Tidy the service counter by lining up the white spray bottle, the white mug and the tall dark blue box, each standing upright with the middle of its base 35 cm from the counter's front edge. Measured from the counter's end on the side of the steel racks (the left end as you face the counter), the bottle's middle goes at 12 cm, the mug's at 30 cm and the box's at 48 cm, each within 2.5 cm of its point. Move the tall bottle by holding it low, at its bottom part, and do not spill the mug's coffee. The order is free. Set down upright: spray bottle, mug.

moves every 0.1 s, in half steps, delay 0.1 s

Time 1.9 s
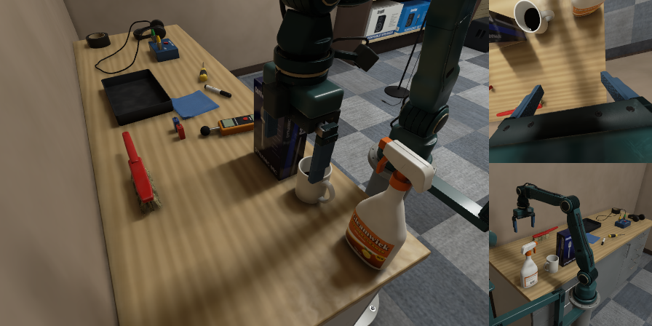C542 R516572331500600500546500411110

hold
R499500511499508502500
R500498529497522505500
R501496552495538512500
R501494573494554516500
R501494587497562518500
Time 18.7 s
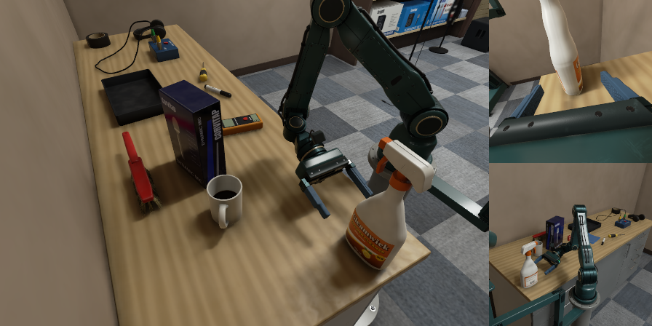C542 R554621345544529415411500454110

hold
hold
R512512478
R525524453
R539528428
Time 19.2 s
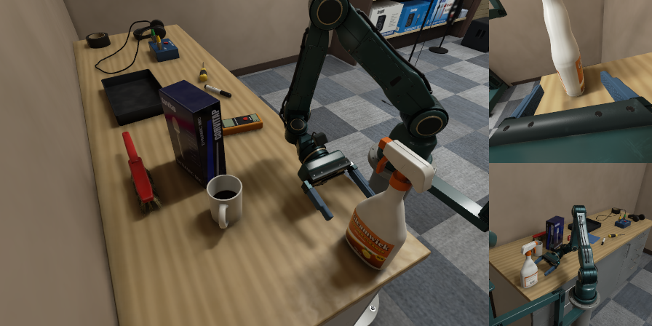C542 R556623343545528415411500454110

R541524423500498500460
R535516437500500500460
R523508460500500500460
R511502480
R504500493500500500460
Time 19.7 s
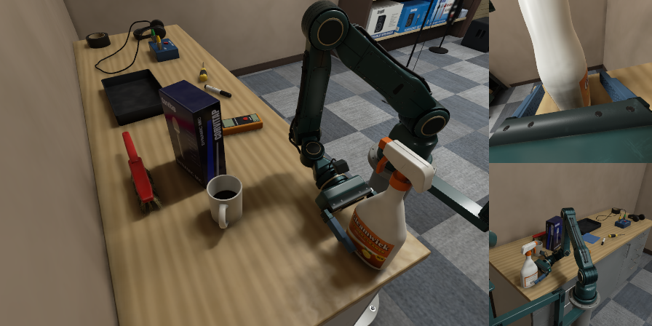C542 R564628328545528415412500453095

R500500500500500500460
R500500500500500500460
R500500500500500500460
R500500500500500500460
R500500500500500500490
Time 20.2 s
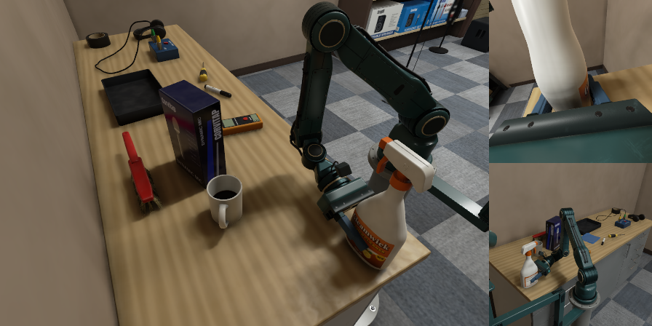C542 R565628327545528415412500453057

R500500500500500500490
R500500500500500500490
hold
hold
hold
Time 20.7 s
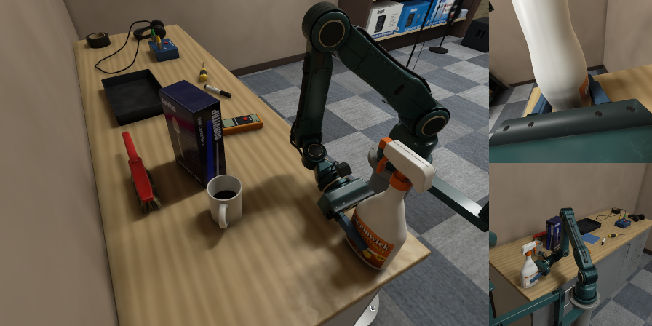C542 R565628327545528415412500453056

hold
hold
R500478500
R500458500
R500444500
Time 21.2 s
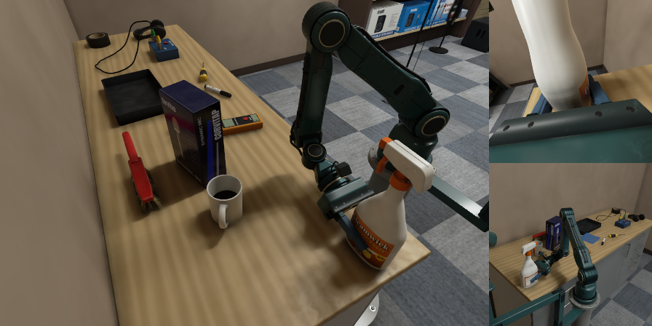C542 R565627327545528415412500453056

R501446502
R501464502
hold
hold
hold
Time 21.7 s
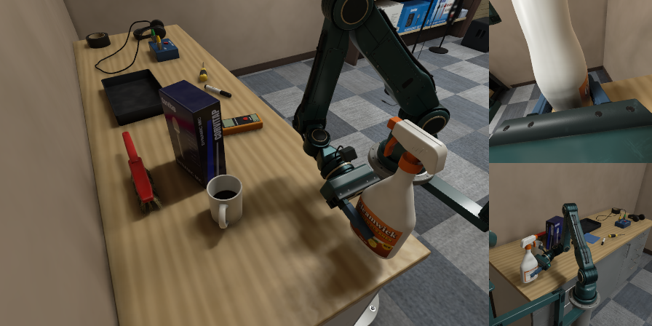C542 R565618327545528415412500453056

R481496493498510499500
R460496485498520499500
R432496477498534499500
R414496470500544500500
R400496467500550500500
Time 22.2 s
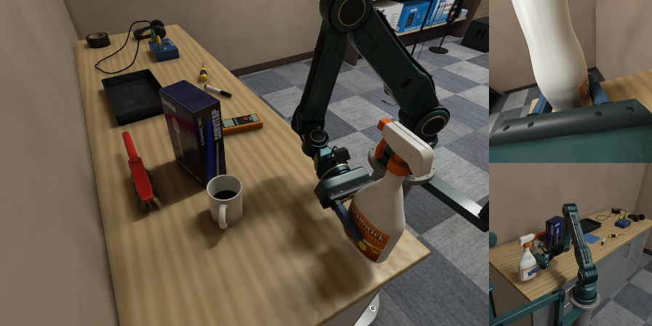C542 R558618324535527410407500464056

R393496465501552502500
R392496468499554502500
R393496470499554502500
R394498473498554501500
R393502476498554501500
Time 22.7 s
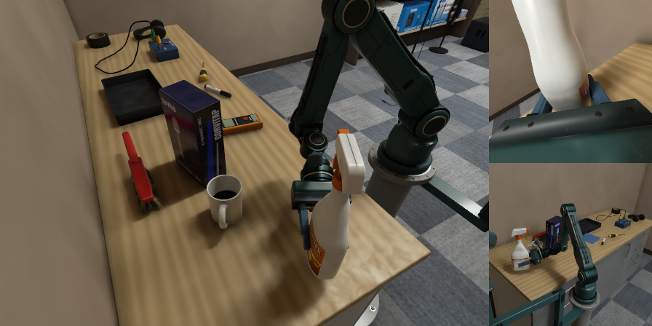C542 R532618317493528404400501508056

R395510477501554502500
R402516479501552502500
R425526485499540502500
R450534492499526502500
R474536497501514502500
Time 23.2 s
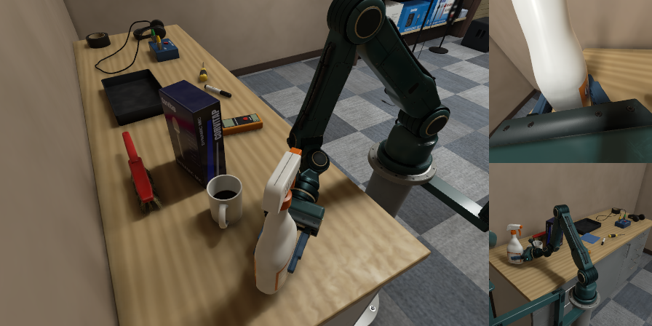C542 R509621312454528416412501548056

R489528497
R498516501
hold
hold
R500502500500502500536
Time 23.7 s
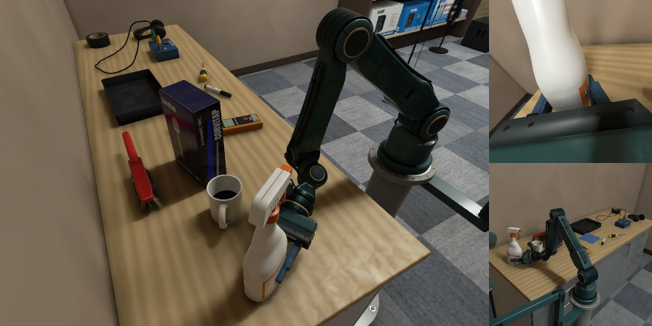C542 R505628311449528419415500553056

hold
R500502500500500500500
hold
hold
hold
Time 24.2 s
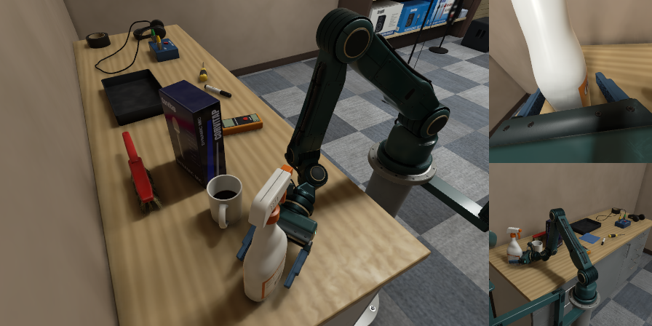C542 R505628311448528419416500554092

hold
hold
R512494517500500500517
R524486539502500499500
R536476562505500496500
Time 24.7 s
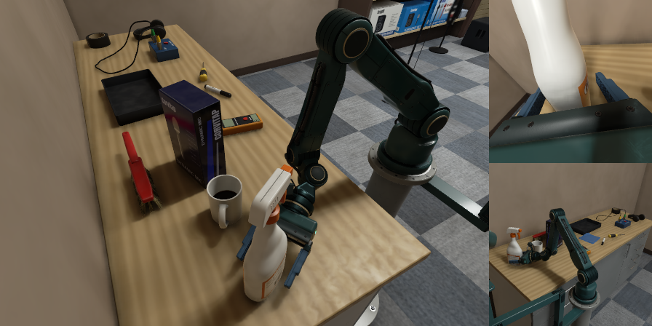C542 R506628312449528419416500554092

R542468571509500495500
R541462567516498491500
R536462556523498487500
R529464548525500484500
R524470539523502485500
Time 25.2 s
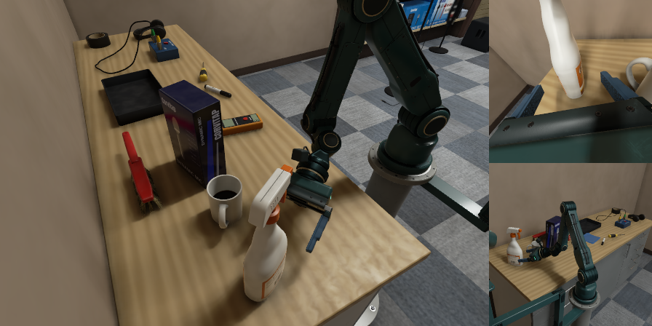C542 R515620327451539422415500553109

R516478526517502488500
hold
R501498504504500499500
R500500500
hold
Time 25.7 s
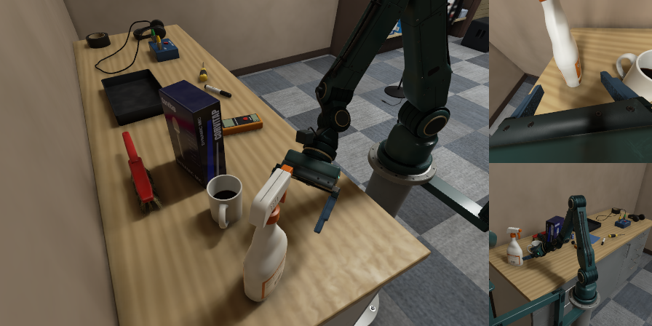C542 R519615333454551428416500554109

hold
hold
hold
hold
hold
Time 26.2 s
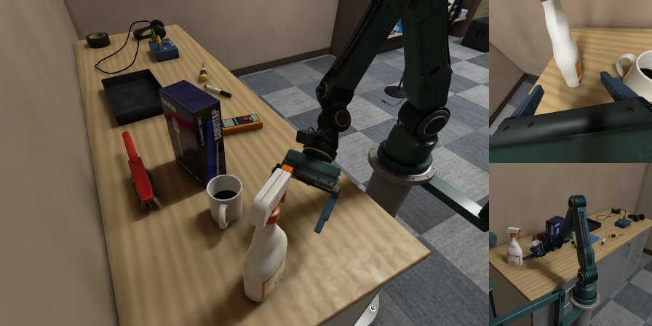C542 R519615333454552428416500554109

hold
hold
hold
hold
hold
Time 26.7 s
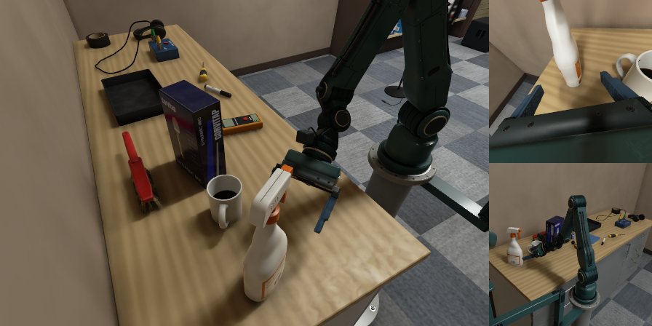C542 R519615333454551428416500554109

hold
hold
hold
hold
hold
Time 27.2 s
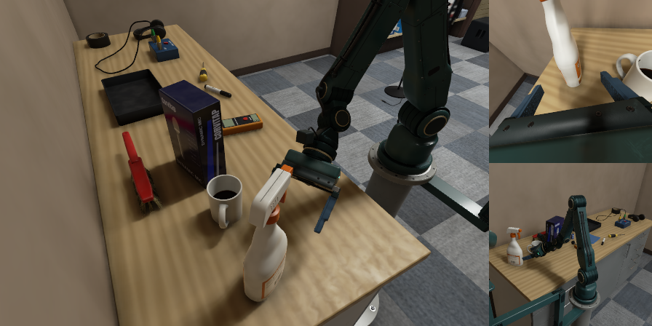C542 R519615333454551428416500554109

done
